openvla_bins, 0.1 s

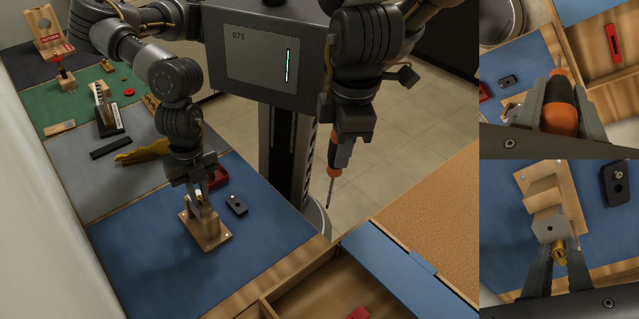R -92 87 838, 12 79 60, 88 -37 30, 16. L 166 -11 610, 4 69 72, 0 72 -70, 29. Base. Camera 1689, -4 -69 -72

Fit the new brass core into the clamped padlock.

128 128 128 128 128 128 129 128 128 128 128 128 128 0 128 128 128
